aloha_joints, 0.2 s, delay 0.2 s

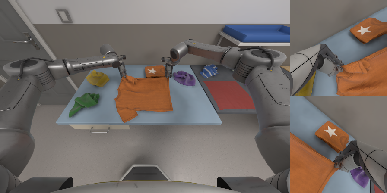R joints 82 46 -80 62 -100 61 -143, 770 -180 870, -20 -1 -98, 98 0 -20, 0, tips 18 46 134, 26 56 136, 5 54 135, -11 51 131. L joints 76 48 -78 84 71 -57 62, 782 165 868, -19 -19 -96, -98 0 19, 0, tips 17 -43 135, 27 -55 136, 4 -53 135, -11 -51 132. Torso joints 643. Base. Head 0 48. Camera 136 0 1339, 67 0 -75, 0 -100 0
[1.328, 0.831, -1.353, 1.465, 1.234, -1.003, 1.090, 0.00, 0.017, -0.043, 0.135, 0.027, -0.055, 0.136, 0.004, -0.053, 0.135, -0.011, -0.051, 0.132, 1.433, 0.798, -1.404, 1.089, -1.749, 1.070, -2.494, 0.00, 0.018, 0.046, 0.134, 0.026, 0.056, 0.136, 0.005, 0.054, 0.135, -0.011, 0.051, 0.131, 0.643, 0.000, 0.000, 0.000, -0.001, 0.837]

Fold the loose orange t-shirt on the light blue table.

[1.307, 0.727, -1.381, 1.289, 1.155, -0.928, 1.030, 0.00, 0.023, -0.085, 0.111, 0.018, -0.030, 0.123, 0.005, -0.042, 0.129, -0.011, -0.052, 0.132, 1.405, 0.720, -1.406, 0.939, -1.771, 0.981, -2.548, 0.00, 0.023, 0.085, 0.111, 0.018, 0.030, 0.123, 0.006, 0.042, 0.128, -0.011, 0.051, 0.132, 0.643, 0.000, 0.000, 0.000, -0.001, 0.837]
